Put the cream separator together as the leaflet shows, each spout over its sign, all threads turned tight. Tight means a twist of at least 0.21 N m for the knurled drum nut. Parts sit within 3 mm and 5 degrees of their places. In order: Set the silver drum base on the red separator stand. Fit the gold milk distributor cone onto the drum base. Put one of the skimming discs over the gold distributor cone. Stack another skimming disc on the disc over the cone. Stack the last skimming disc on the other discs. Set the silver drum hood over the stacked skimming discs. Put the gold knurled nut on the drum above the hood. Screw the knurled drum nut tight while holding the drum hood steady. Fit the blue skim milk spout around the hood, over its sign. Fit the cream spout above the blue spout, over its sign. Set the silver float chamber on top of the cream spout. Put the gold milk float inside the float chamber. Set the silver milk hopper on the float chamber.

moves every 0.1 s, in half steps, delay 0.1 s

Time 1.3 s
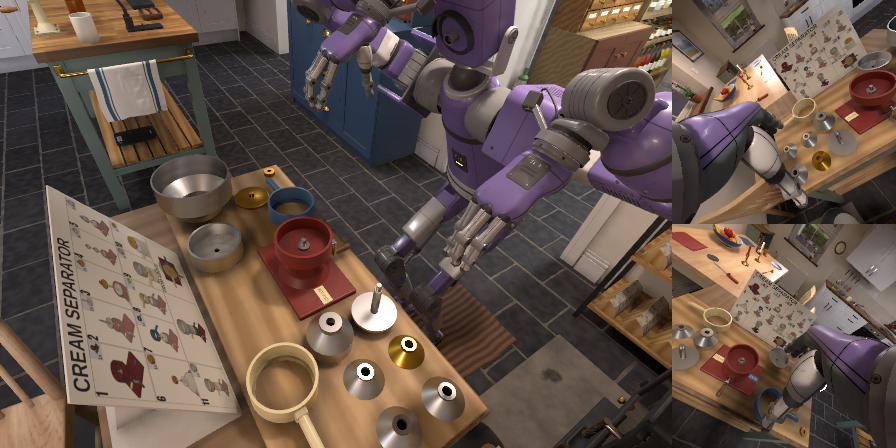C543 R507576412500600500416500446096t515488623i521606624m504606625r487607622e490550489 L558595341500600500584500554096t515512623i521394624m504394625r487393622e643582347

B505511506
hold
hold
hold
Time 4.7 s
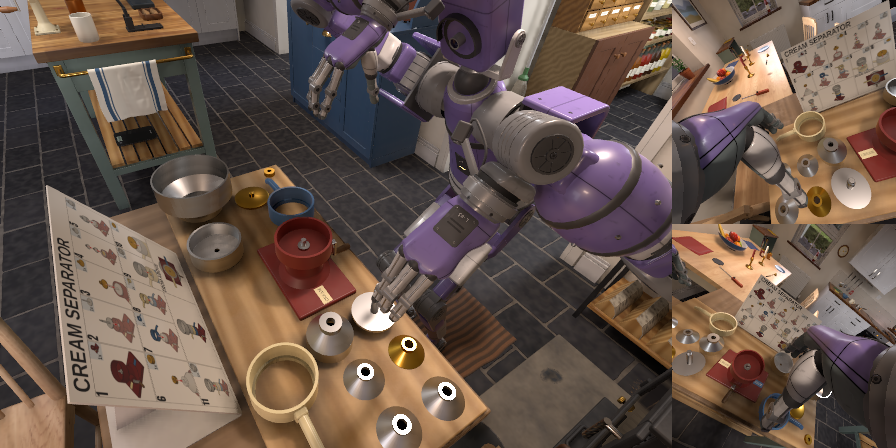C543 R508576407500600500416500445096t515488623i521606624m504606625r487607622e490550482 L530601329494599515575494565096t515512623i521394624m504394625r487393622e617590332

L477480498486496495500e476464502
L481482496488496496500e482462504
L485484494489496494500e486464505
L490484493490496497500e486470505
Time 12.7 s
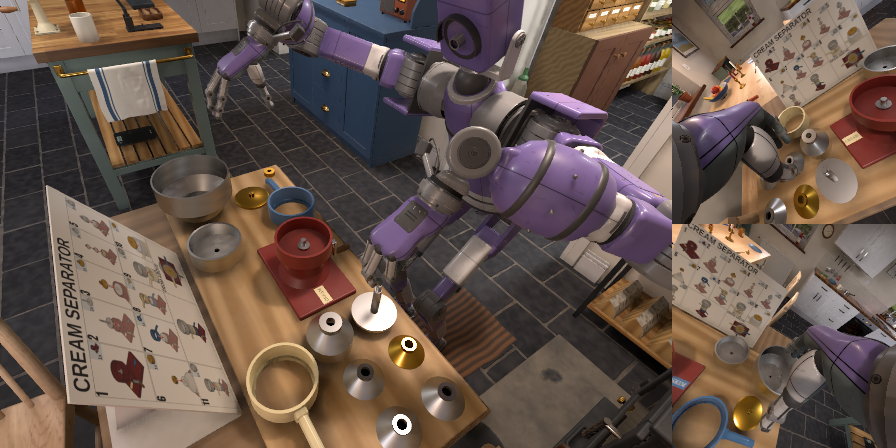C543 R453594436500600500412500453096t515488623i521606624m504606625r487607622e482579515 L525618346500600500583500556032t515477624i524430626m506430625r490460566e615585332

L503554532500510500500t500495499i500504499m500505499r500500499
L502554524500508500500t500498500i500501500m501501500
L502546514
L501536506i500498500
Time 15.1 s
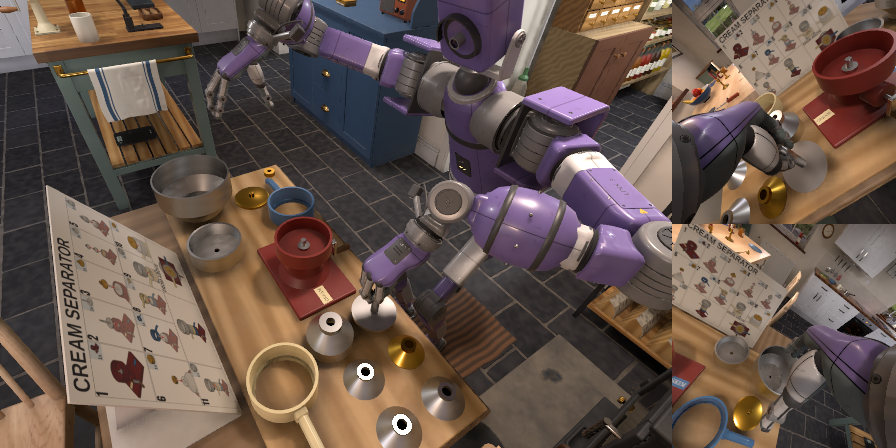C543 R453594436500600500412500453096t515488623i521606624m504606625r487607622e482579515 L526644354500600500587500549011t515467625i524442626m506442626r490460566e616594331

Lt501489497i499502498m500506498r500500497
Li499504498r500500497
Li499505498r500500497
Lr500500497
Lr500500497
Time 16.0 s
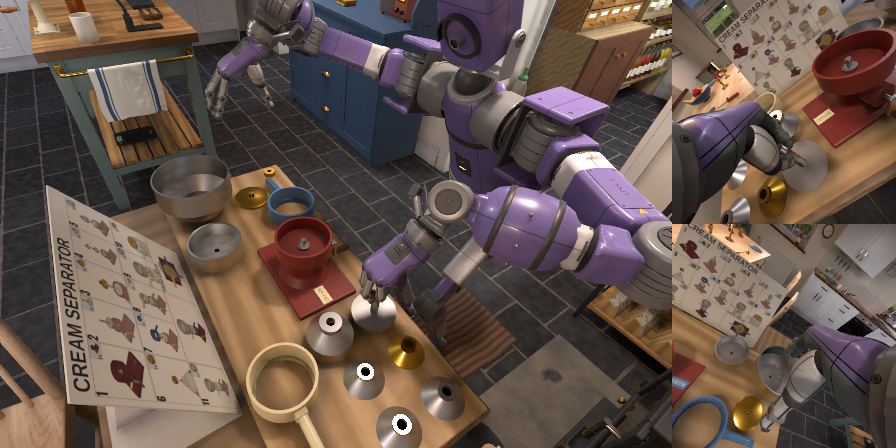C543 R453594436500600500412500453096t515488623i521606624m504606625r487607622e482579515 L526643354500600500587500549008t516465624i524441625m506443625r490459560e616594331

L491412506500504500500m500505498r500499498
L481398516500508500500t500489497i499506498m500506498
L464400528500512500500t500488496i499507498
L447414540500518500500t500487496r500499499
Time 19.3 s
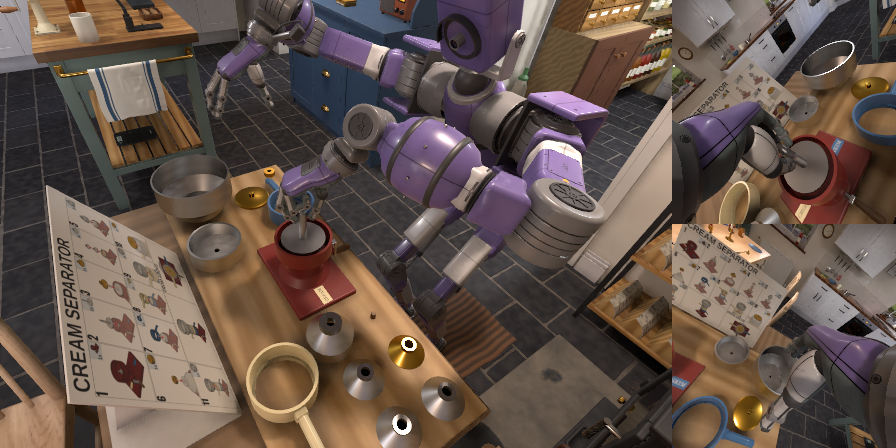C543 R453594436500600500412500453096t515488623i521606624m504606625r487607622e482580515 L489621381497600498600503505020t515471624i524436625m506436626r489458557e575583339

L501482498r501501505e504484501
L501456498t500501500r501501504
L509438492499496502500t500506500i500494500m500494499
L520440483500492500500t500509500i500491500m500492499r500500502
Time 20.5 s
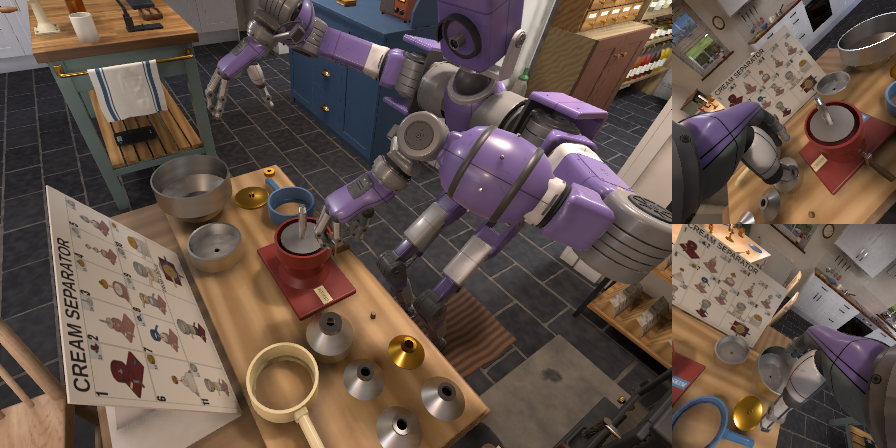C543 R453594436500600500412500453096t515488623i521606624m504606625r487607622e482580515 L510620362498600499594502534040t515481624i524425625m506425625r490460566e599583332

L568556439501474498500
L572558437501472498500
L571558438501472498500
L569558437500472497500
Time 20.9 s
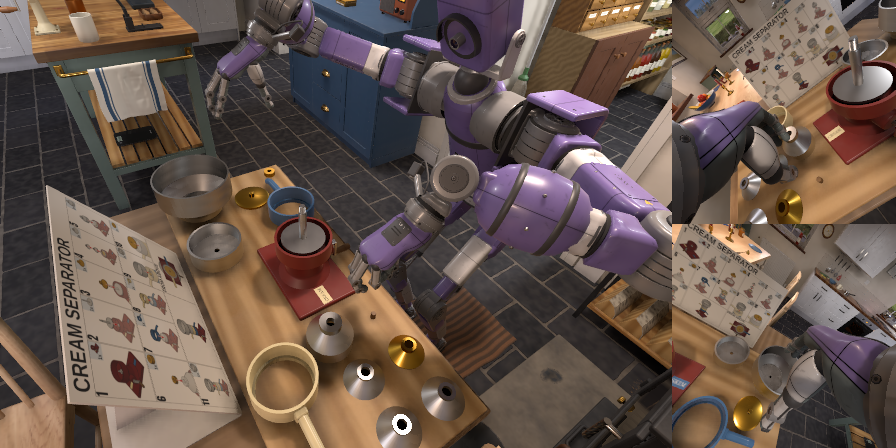C543 R453594436500600500412500453096t515488623i521606624m504606625r487607622e482579515 L524631349499600499586502551040t515481624i524425625m506425625r490460566e616589332

L564558441500474497500
L557556450501478498500
L542554464501484498500
L522550481500492500500
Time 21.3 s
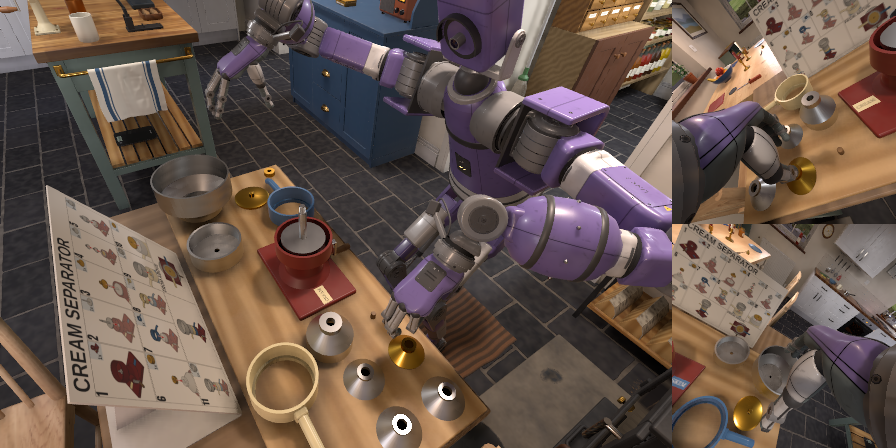C543 R453594436500600500412500453096t515488623i521606624m504606625r487607622e482579515 L538644337500600500575500566040t515481624i524425625m506425625r490460566e631594335

L508536493
L501518498
hold
hold
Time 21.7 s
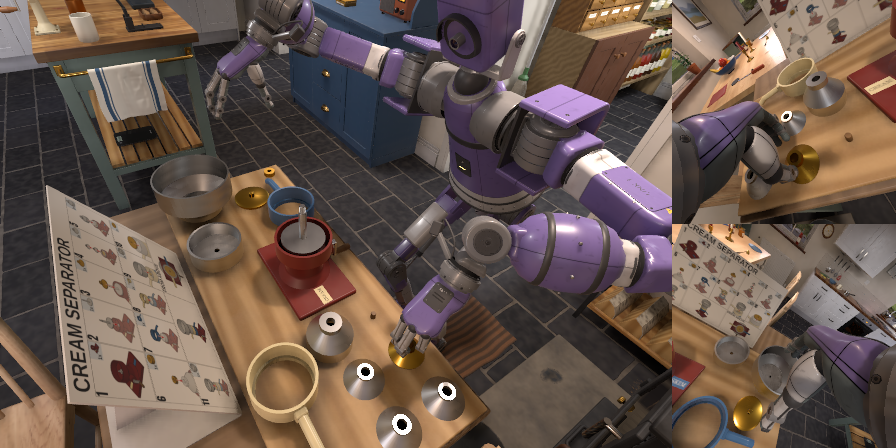C543 R453594436500600500412500453096t515488623i521606624m504606625r487607622e482579515 L541651335500600500573500568040t515481624i524425625m506425625r490460566e633596335

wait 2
L500516500
L500532500
L500536500
L500526500t500496500i500502500m500502500
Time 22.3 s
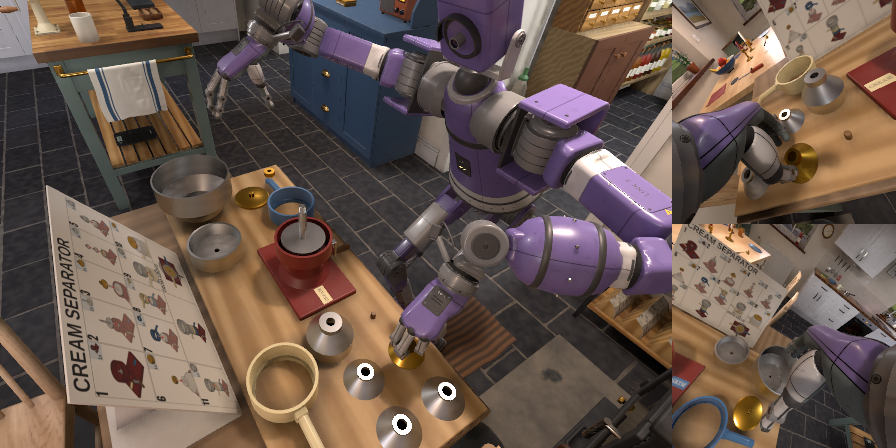C543 R453594436500600500412500453096t515488623i521606624m504606625r487607622e482579515 L541654335500600500573500568040t515481624i524425625m506425625r490460566e633596335

L500516500t500494500i500505500m500504500
Lm500504500
L500502500t500496500i500505500m500504500
Lt500496500i500505500m500504500
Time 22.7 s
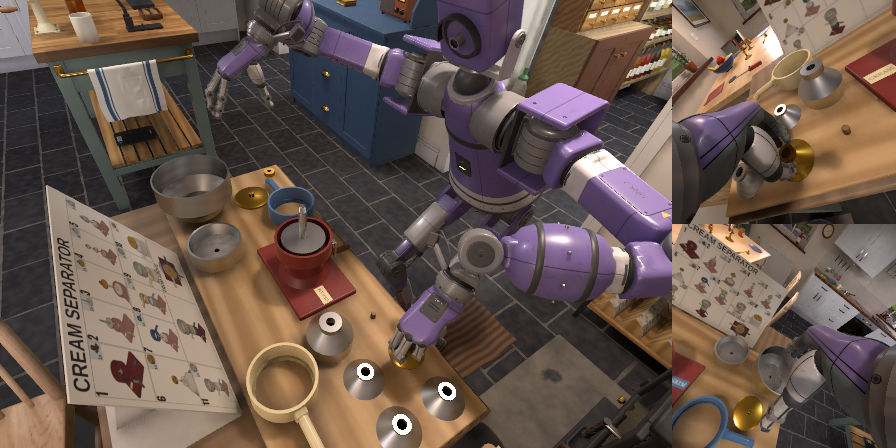C543 R453594436500600500412500453096t515488623i521606624m504606625r487607622e482579515 L541658335500600500573500568032t515476624i524429625m506429625r490460566e632597335

Lm500504500
Lt500496500i500505500m500504500
Lt500496500i500505500m500504500
Lt500501500i500501500m500504500
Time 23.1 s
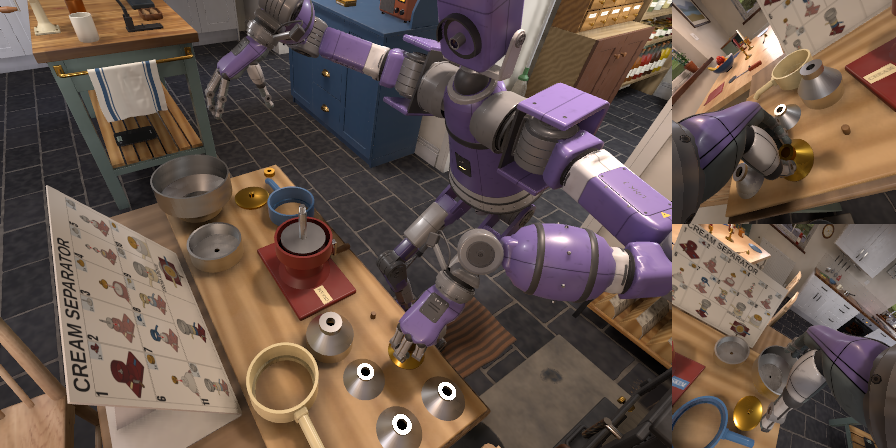C543 R453594436500600500412500453096t515488623i521606624m504606625r487607622e482579515 L541658335500600500573500568024t515472624i524434625m506433625r490460566e632597335

Lt500497499i500501500m500501500
Lt501491498i499503499m500502499r500500498
Lt501485496i499506498m500504498r500500497
hold
Li499506498m500506498r500500497
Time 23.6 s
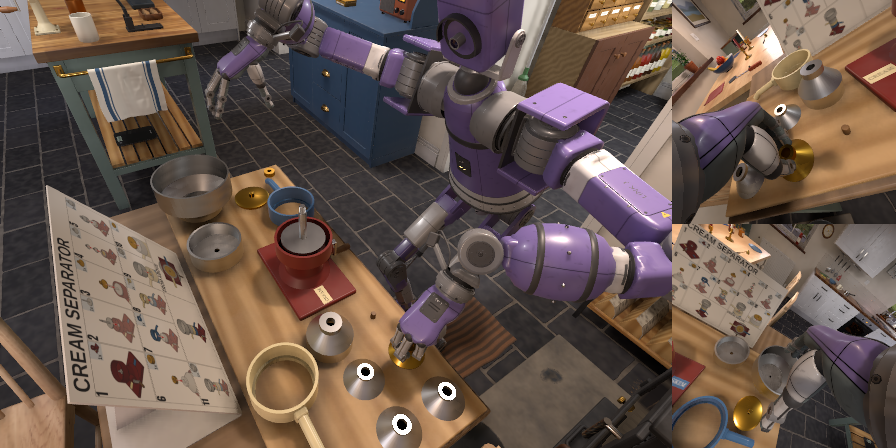C543 R453594436500600500412500453096t515488623i521606624m504606625r487607622e482579515 L541658335500600500573500568021t515471624i523436625m506434625r490459565e632597335

Lm500507498r500500497
hold
Lr500500497
hold
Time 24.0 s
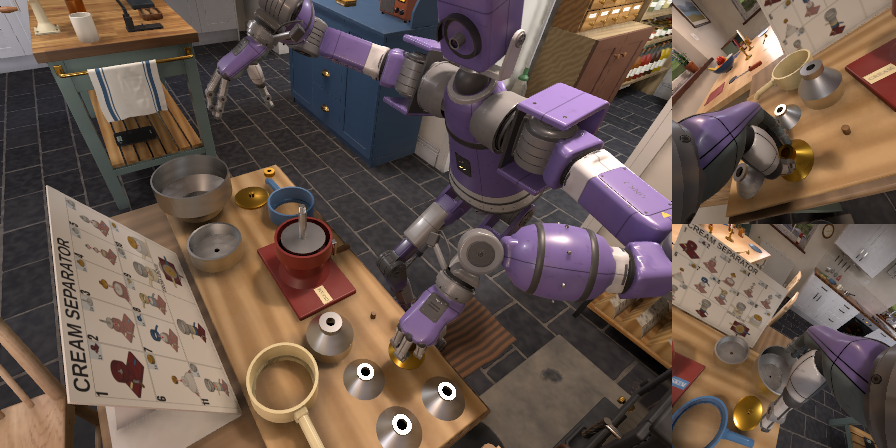C543 R453594436500600500412500453096t515488623i521606624m504606625r487607622e482579515 L541658335500600500573500568021t515471624i523436625m506434625r490459561e632597335

L500498500r500499497
L500490500
L496468502
L488442509500504500500r500499498e492484497
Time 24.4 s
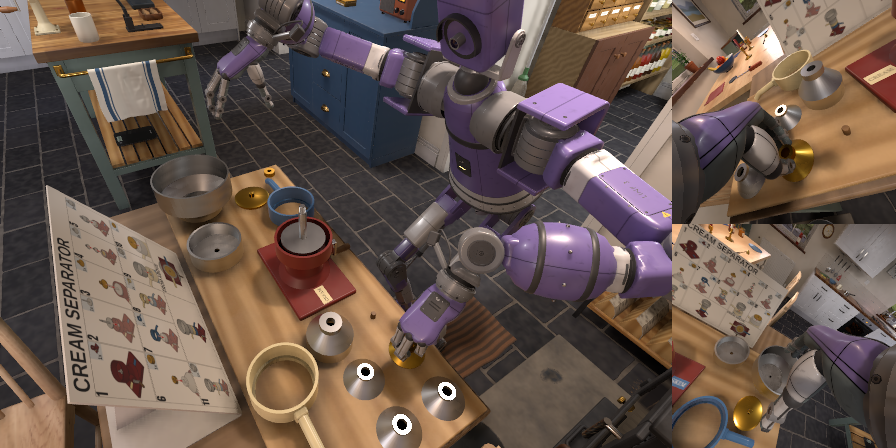C543 R453594436500600500412500453096t515488623i521606624m504606625r487607622e482579515 L541657335500600500573500568020t515470624i523436625m506435625r490459558e633597335

L470426527500512500500e474476491
L452422544500518500500
L439426554500524500500
L433428560500526500500
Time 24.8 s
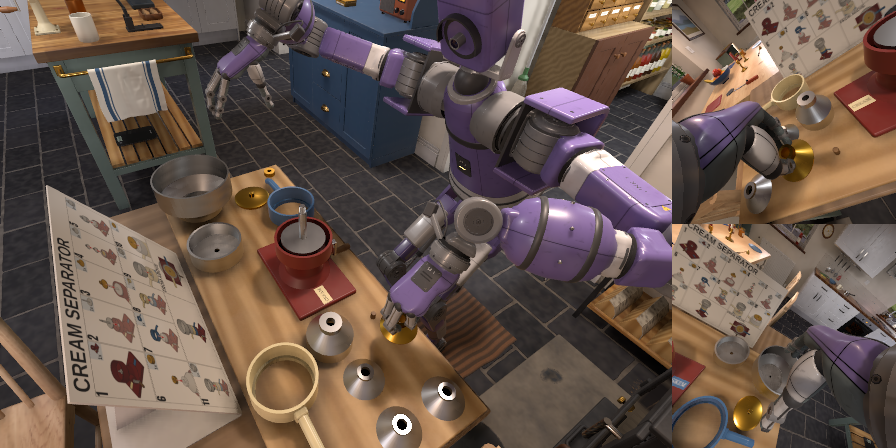C543 R453594436500600500412500453096t515488623i521606624m504606625r487607622e482579515 L534642341500600500579500561020t515470624i523436625m506435625r490458556e628593334

L430430560500526500500
L429426562500526500500
L432428561500526500500e420462500
L432430561500526500500e418458506
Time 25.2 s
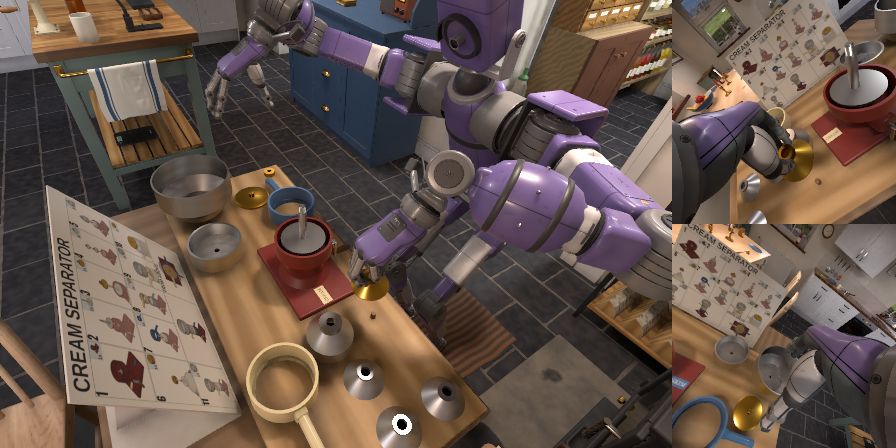C543 R453594436500600500412500453096t515488623i521606624m504606625r487607622e482579515 L520627354500600500589500545020t515470624i523436625m506435625r490458556e611588331

L432430561500528500500e419458512
L432430561500528500500
L430428560502526501500
L433432560502526501500
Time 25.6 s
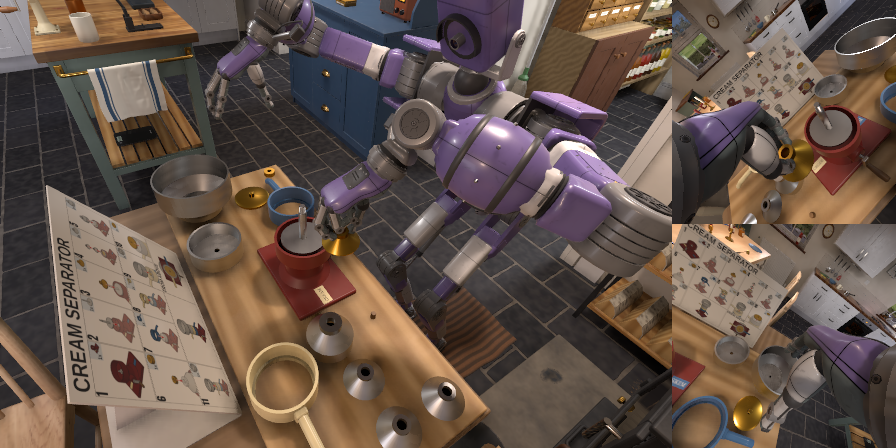C543 R453594436500600500412500453096t515488623i521606624m504606625r487607622e482579515 L505613367501600500596500527020t515470624i523436625m506435625r490458556e594580334

L433434560502526501500
L439442554499524502500e436468532
L449468544499518502500e450478527
L466502529499512502500
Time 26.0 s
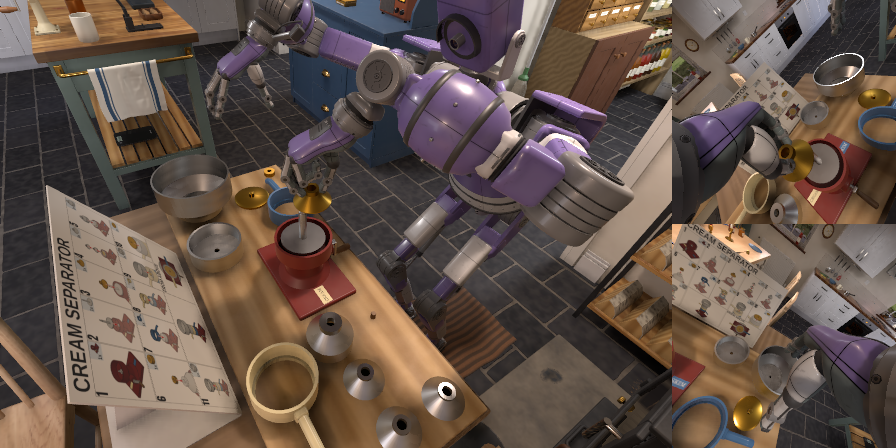C543 R453594436500600500412500453096t515488623i521606624m504606625r487607622e482580515 L492600378500600500600500510020t515470624i523436625m506435625r490458556e578573340

L481530516502508501500
L494540505
L500528500
hold
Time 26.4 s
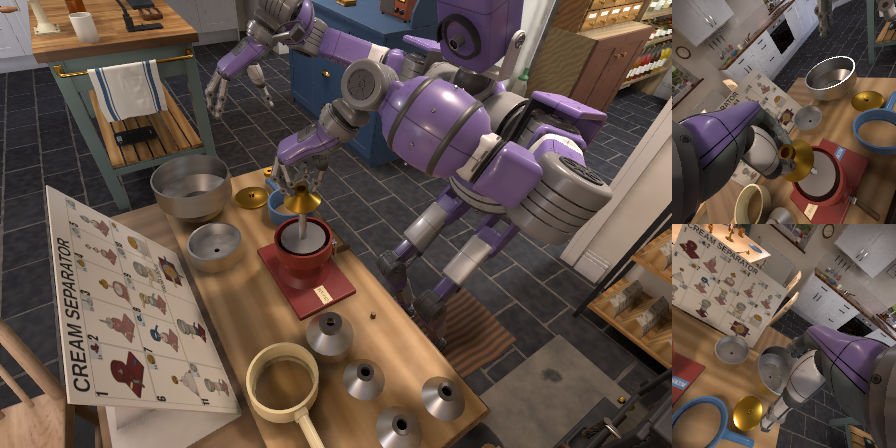C543 R453594436500600500412500453096t515488623i521606624m504606625r487607622e482580515 L488606381500600500600500505020t515470624i523436625m506435625r490458556e574574341

L500500500
L500500500
L500502500
L502514501495500504500
L503530502491500508500
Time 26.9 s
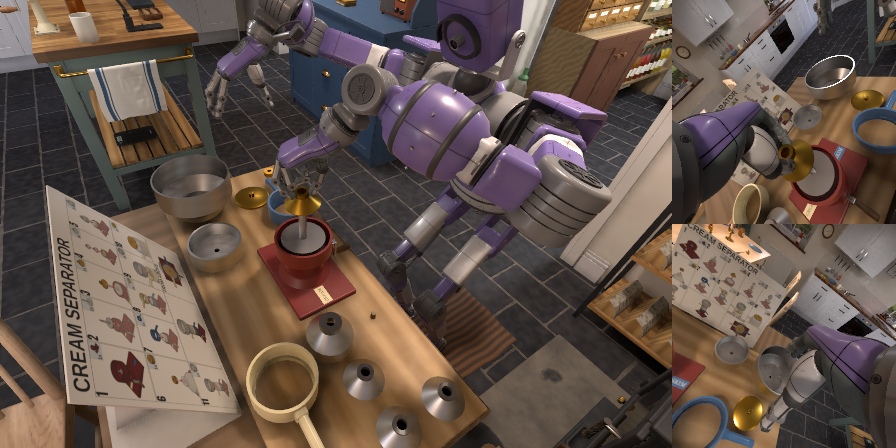C543 R453594436500600500412500453096t515488623i521606624m504606625r487607622e482580515 L489606381500600500600500505020t515470624i523436625m506435625r490458556e574575341

L503544502492500507500t502488497m499507497r499499500
L502550501495500504500
L499552502e501518496
L500556500e501520496
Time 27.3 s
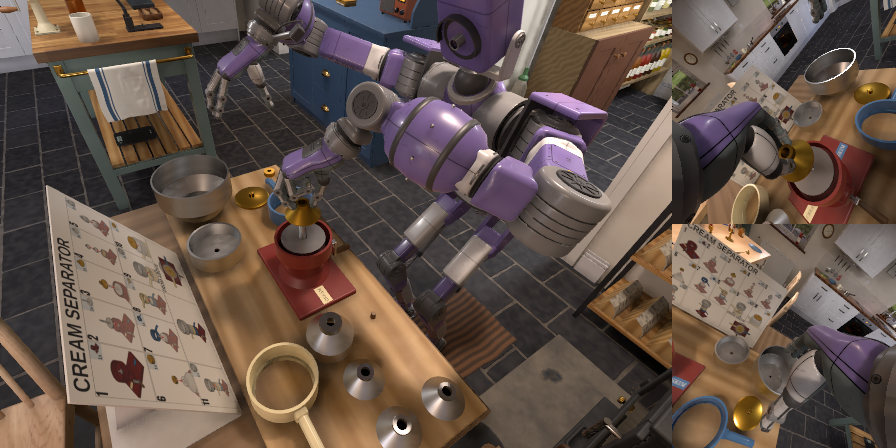C543 R453594436500600500412500453096t515488623i521606624m504606625r487607622e482580515 L489614382496600495600505505020t515470624i523436625m506435625r490457556e575579340

L500554500e501522496
L501550498
L500538500
L500524500t501491498i500504499m500505498
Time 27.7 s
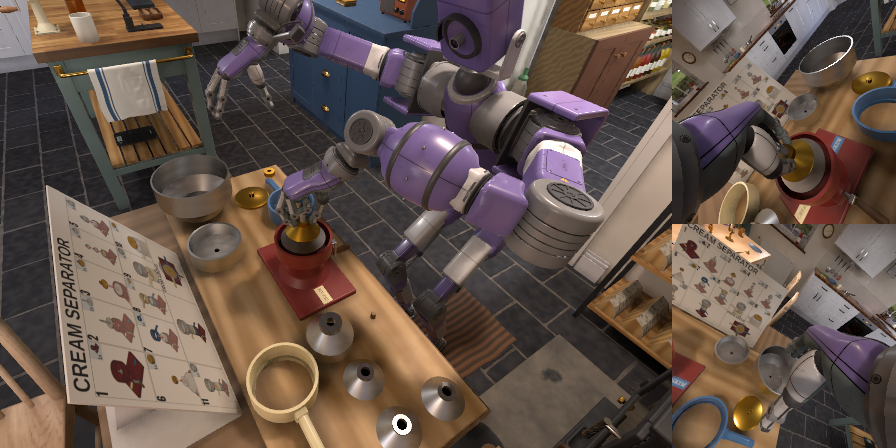C543 R453594436500600500412500453096t515488623i521606624m504606625r487607622e482580515 L489625382496600495600505505020t516471624i523436625m505435625r489457556e575584339

L500514500t500497500i500501500m500502500
L500506500t500501500i500499500m500499500
Lt500501500i500499500m500498500
Lt500502500i500498500m500498500
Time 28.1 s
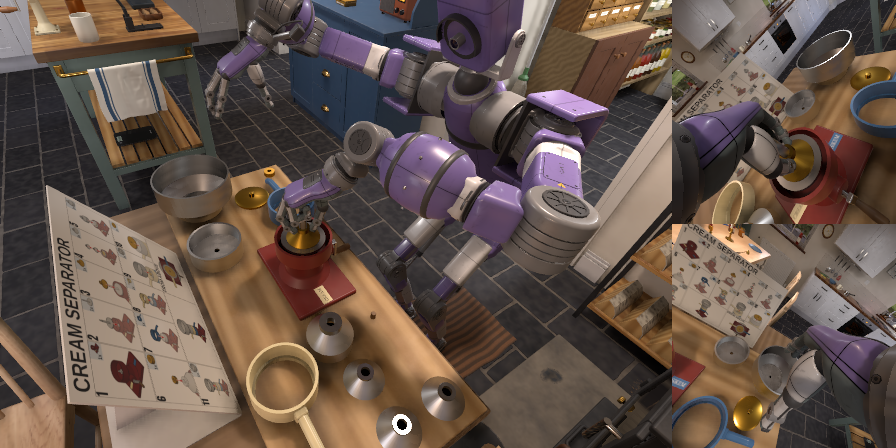C543 R453594436500600500412500453096t515488623i521606624m504606625r487607622e482579515 L489629382495600495600505505022t515471625i524435625m505435625r489457556e575586339

Lt500502500i500497500m500497500
Lt500505500i500495500m500496500r500501501
Lr500501505
Li500497500m501498500r501503507
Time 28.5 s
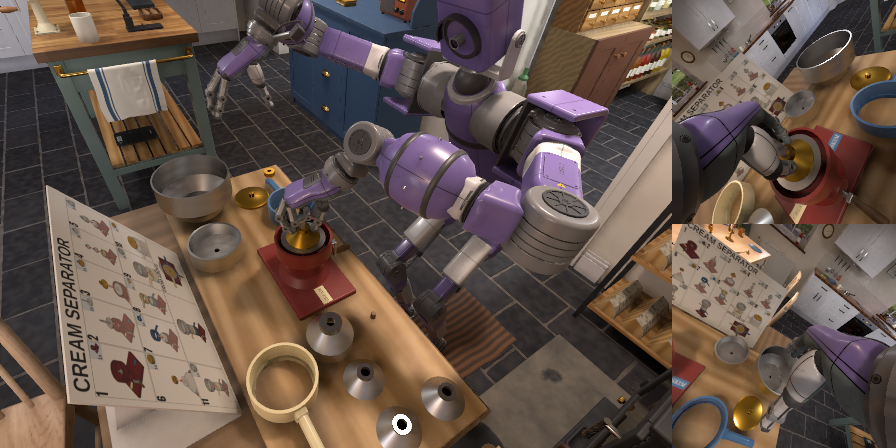C543 R453594436500600500412500453096t515488623i521606624m504606625r487607622e482579515 L489629382495600495600505505028t515474624i524432625m505431625r489457556e575586339

L500496500m501499500r501502507
L500472500t500501500r500501505
L501444498m500499500r500500503
L505416496500498500500r500500502
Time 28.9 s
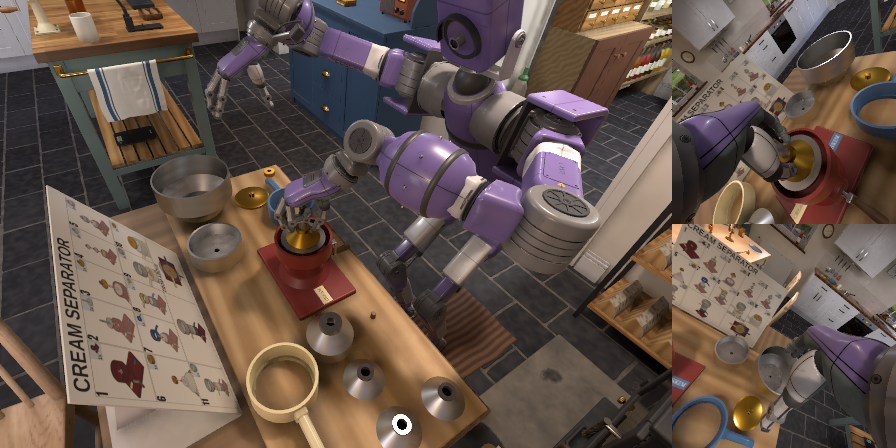C543 R453594436500600500412500453096t515488623i521606624m504606625r487607622e482580515 L489627382495600495600505505033t515477624i524429625m506429625r490460564e575585339

L510398490500496500500e512450504
L520392480500492500500e523444502
L532402467501490498500t500503500i500497500m500498500e533450500
L546430452501484498500m500497500
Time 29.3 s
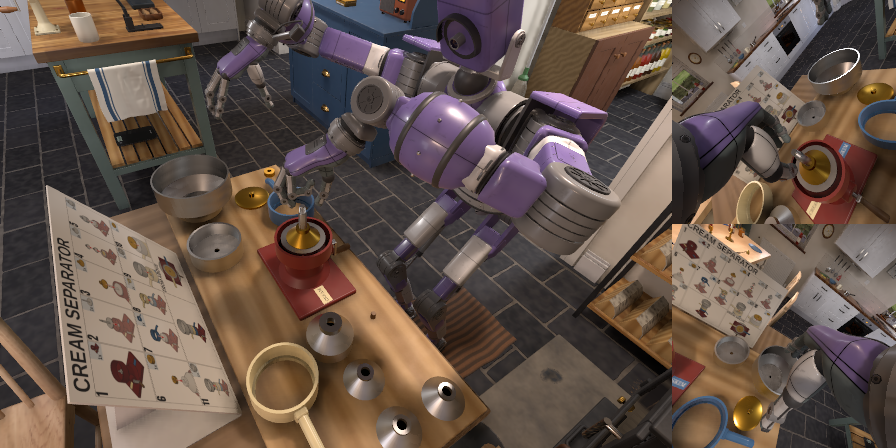C543 R453594436500600500412500453096t515488623i521606624m504606625r487607622e482580515 L491608379495600495600505508034t515478624i524429625m506428625r490460566e577575340

L559456437503480500500i500497500
L568494429503476500500
L572520424501476498500
L572544424501476498500
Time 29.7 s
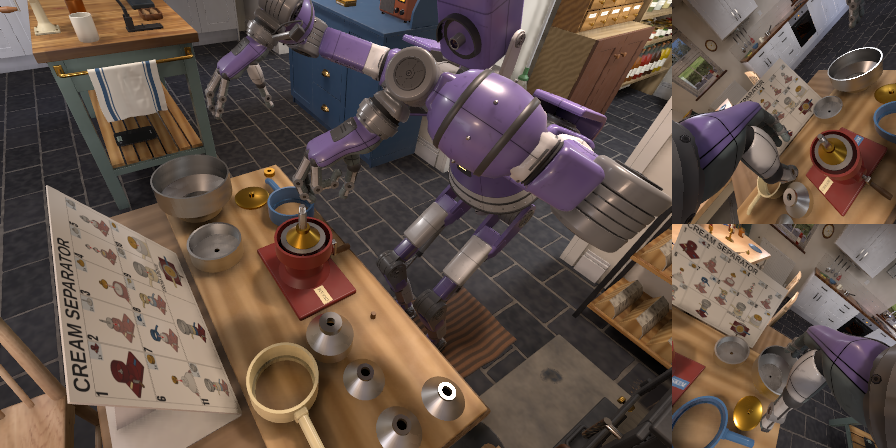C543 R453594436500600500412500453096t515488623i521606624m504606625r487607622e482580515 L502598368496600496598505521040t515480624i524426625m506426625r490460566e589573336

L569554427502476497500e588530483
L567560430502476497500
L565560433501478498500
L565564433501478498500
